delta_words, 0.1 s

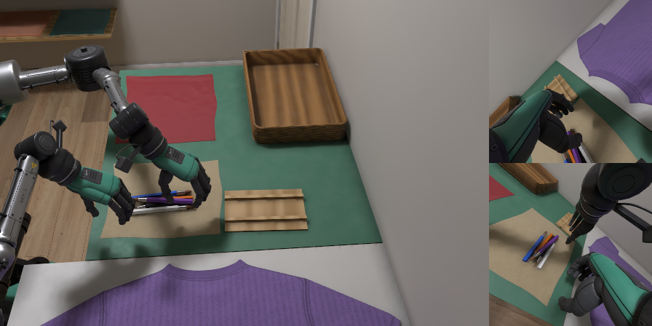R -293 851 775, 0 100 -1, 100 0 6, 46, tips 15 15 124, 21 76 125, 4 77 125, -12 77 122, -27 79 109. L -139 863 821, -1 100 -1, -99 -1 16, 45, tips 15 -17 124, 21 -76 125, 4 -78 125, -12 -77 122, -27 -79 109. Base. Camera 937, 0 68 74, 100 0 0

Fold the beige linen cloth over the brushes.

R down 17 away 10 tipaway 0 close 4t500504500i500498500m500499500r500500500l500499500 L right 24 down 10 near 17 ccw 9 close 5t500499500i500501500m500501500r500500500l500500500 B500500500
